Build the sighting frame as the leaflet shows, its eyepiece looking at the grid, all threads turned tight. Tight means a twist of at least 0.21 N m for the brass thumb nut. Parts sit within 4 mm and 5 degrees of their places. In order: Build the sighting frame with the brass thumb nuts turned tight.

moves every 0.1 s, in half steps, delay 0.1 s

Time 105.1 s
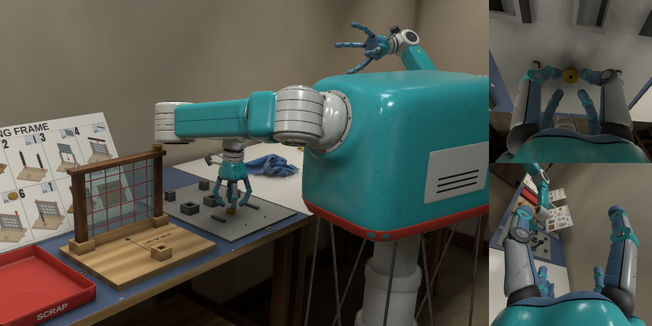C517 R583535673411507455455494589126t500427623i572500623m500572623r428500623e658577648 L495638608500600500484500599037t500525623i526500623m500475624r474500623e463567545

hold
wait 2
L500498500t500499500i499500500m500501500r501500500
L498500501
L498506501
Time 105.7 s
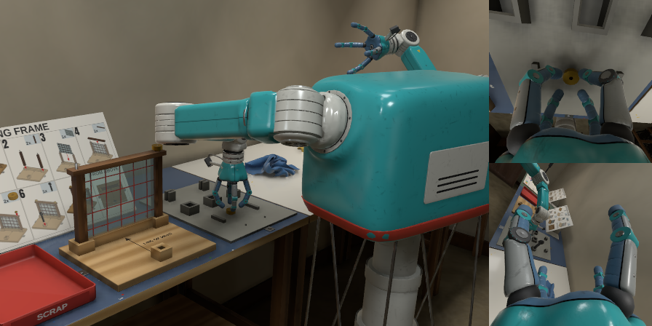C517 R583535673411507455454494589126t500427623i572500623m500572623r428500623e658577648 L495638608500600500483500599036t500525623i525500623m500475624r475500623e463567545

L498512501500498500500
L500514500
L500512500
L500508500
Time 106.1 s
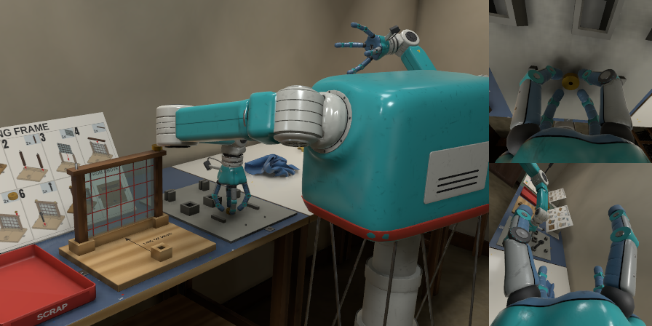C517 R583535673411507455454494589126t500427623i572500623m500572623r428500623e658577648 L494641609500600500482500598035t500524623i525500623m500475624r475500623e464569545

L502504499
L502502499
hold
hold
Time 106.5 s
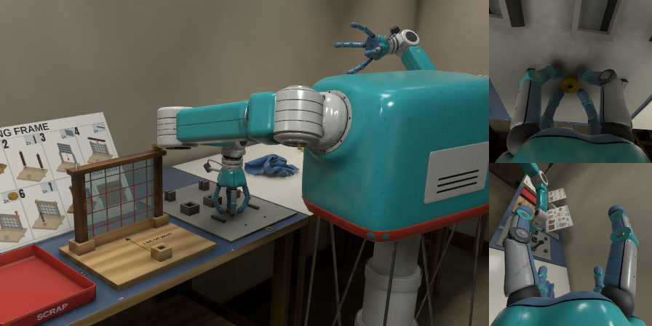C517 R583535673411507455454494589126t500427623i572500623m500572623r428500623e658577648 L494643609500600500483500598035t500524623i525500623m500475624r475500623e464570545

hold
Lt500494500i495500500m500506500r505500500
hold
Lt500494500i495500500m500506500r505500500
Lt500494500i495500500m500506500r505500500
Lt500496500i495500500m500502499r505500500
